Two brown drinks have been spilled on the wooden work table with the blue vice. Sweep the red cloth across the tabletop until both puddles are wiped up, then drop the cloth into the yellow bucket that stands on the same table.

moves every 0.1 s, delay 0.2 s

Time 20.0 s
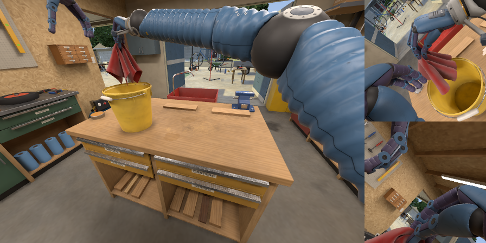C529 R418486436442558557459419541004t515524644i523542643m505542643r490542638e551500318 L397480393500600500468500405116t515527639i523389642m506389642r489388637e338493282

hold
hold
hold
hold
hold
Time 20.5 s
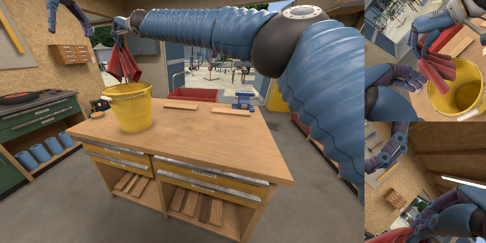C529 R418486436442558557459419541004t515524644i523542643m505542643r490542638e551500318 L397480393500600500468500405116t515527639i523389642m506389642r489388637e338493282

hold
R501510496
R501523496
R501537497
R502545498
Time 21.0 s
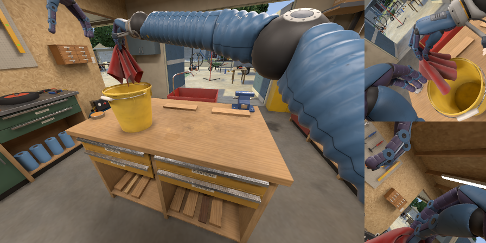C529 R418491436443558558459419541004t515524644i523542643m505542643r490542638e553503320 L397480393500600500468500405116t515527639i523389642m506389642r489388637e338493283

R502550498
R501550497e504550517
R500550497e503545512
R500548497t502530498i495483490e500544510
R500542498t501520500i498492494m501499497r499506501
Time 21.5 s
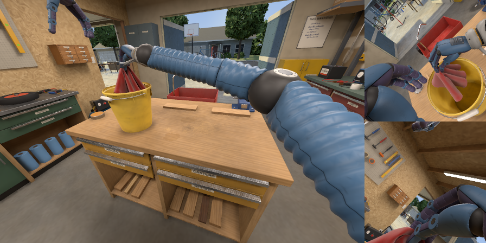C529 R418519436442558558459419541003t515524644i523542643m505542643r490542638e561530329 L397480393500600500468500405116t515527639i523389642m506389642r489388637e337493282

R501531499t500503501i501513500m501513499r500513500
R501515498t500491499i501521500m501519499r500525500
Rt499487499i499519499m500522500
Rt500487499i499517499m500516500
Rt500495500i499508500m500508500r500505499
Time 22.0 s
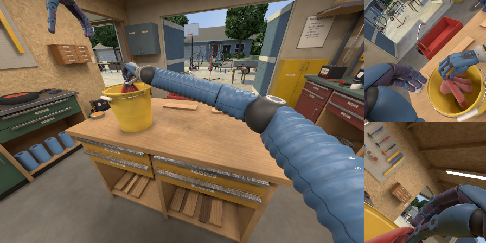C529 R418533436442558557459418541029t515518644i524562643m506562642r490565638e562544332 L397480393500600500468500405116t515527639i523389642m506389642r489388637e338493282

Rt500499500i500503500m500501500
Rr500501500
hold
Rt500499500i500501500m500502500r500502500
R501492498t500495499i500505500m500505500r500505500
